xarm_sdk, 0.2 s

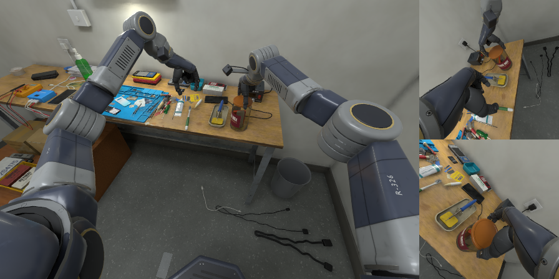R 738 11 157, 1 -3 -100, 97 26 0, 82, tips 15 -1 125, 24 96 127, 6 95 125, -10 43 56, -22 42 50. L 647 225 226, 0 0 -100, -65 76 0, 30, tips 15 -16 124, 15 -78 126, 7 -44 74, -10 -40 66, -21 -39 60. Camera 113 19 547, 67 15 -73, 22 -98 0
right.set_servo_cartesian([737.6, 11.1, 157.1, -179.8, 1.8, 104.8])
right.set_gripper_position(725)
right.move_thumb(15.0, -1.3, 124.7)
right.move_index(23.7, 96.3, 126.7)
right.move_middle(6.1, 95.0, 125.0)
right.move_ring(-10.1, 43.3, 55.7)
right.move_little(-22.0, 41.5, 50.5)
left.set_servo_cartesian([647.1, 225.0, 226.5, -179.8, -0.1, -139.8])
left.set_gripper_position(269)
left.move_thumb(15.0, -15.6, 124.2)
left.move_index(14.8, -78.0, 125.5)
left.move_middle(6.5, -43.9, 74.2)
left.move_ring(-9.8, -40.0, 65.9)
left.move_little(-21.1, -39.3, 59.5)

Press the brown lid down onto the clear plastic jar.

right.set_servo_cartesian([737.3, 11.0, 156.6, -179.8, 1.8, 104.8])
right.set_gripper_position(767)
right.move_thumb(15.0, -4.3, 125.7)
right.move_index(23.7, 99.3, 126.7)
right.move_middle(6.1, 98.0, 125.0)
right.move_ring(-10.2, 43.5, 55.6)
right.move_little(-21.6, 41.5, 50.4)
left.set_servo_cartesian([646.8, 225.1, 226.9, -179.8, -0.1, -139.8])
left.set_gripper_position(265)
left.move_thumb(15.2, -15.4, 124.2)
left.move_index(14.8, -78.4, 125.5)
left.move_middle(6.5, -43.9, 74.3)
left.move_ring(-9.9, -39.9, 65.8)
left.move_little(-20.9, -39.3, 59.7)
